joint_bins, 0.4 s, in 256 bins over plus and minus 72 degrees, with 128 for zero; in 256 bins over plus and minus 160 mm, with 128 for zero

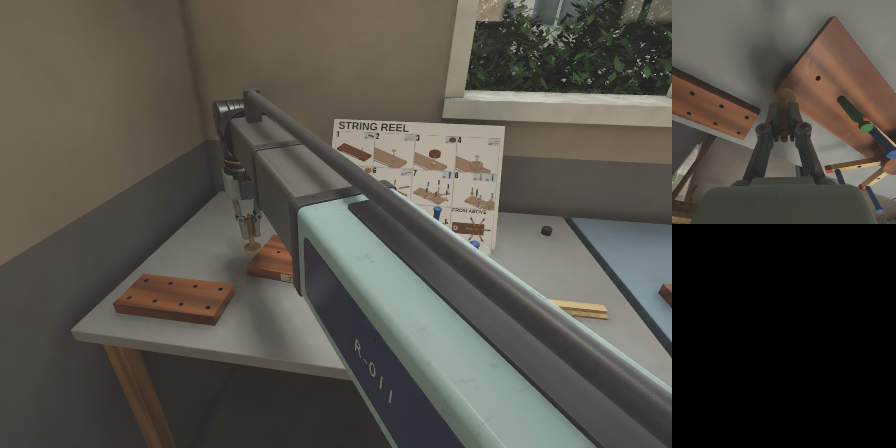R joints 56 92 137 137 0 -92 2, 466 -604 107, 0 0 -100, -84 -54 0, 10. Torso joints 558. Base. Camera 192 23 494, 13 -86 -49, -99 -15 0

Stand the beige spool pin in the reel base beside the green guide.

133 128 133 133 129 128 125 17 128 128 128 128
